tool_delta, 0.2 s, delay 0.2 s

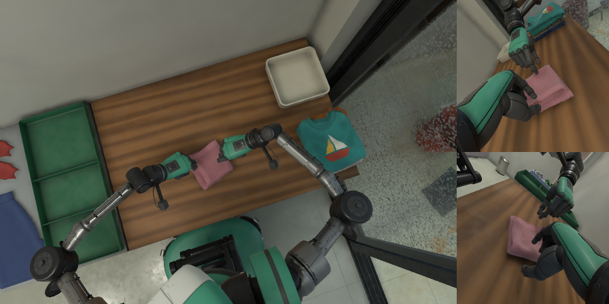R 3 1118 165, -23 97 -9, -93 -24 -29, 33, tips 15 13 125, 15 80 125, 7 43 75, -10 41 66, -21 39 59. L -133 1095 115, 21 98 1, -82 18 -54, 5, tips 15 -32 125, 16 -61 125, 6 -43 75, -10 -40 66, -21 -39 60. Base. Camera 1164, 0 99 17, 100 0 0

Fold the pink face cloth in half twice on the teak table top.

R500500498t500500500i500500500m500500500r500500499l500500500 L495508497498498500499t500500500i500500500m500500500r500500499l500501499 B500500500
